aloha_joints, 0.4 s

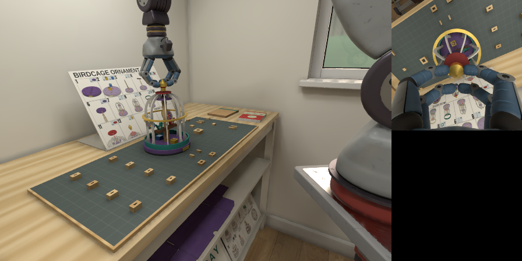R joints 44 29 90 0 62 -73, 719 -408 1013, 0 0 -100, 87 49 0, 21, tips 19 -19 131, 18 18 131, -18 9 128, -18 -10 127. Torso joints 378. Base. Camera 641 311 1105, -4 -94 -33, -100 5 -2
[0.764, 0.507, 1.563, -0.004, 1.074, -1.277, 0.17, 0.019, -0.019, 0.131, 0.018, 0.018, 0.131, -0.018, 0.009, 0.128, -0.018, -0.010, 0.127, 0.378, 0.000, 0.000, 0.000]

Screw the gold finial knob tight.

[0.787, 0.482, 1.604, 0.000, 1.059, -0.312, 0.05, 0.019, -0.017, 0.130, 0.018, 0.013, 0.129, -0.018, 0.013, 0.129, -0.018, -0.014, 0.129, 0.378, 0.000, 0.000, 0.000]
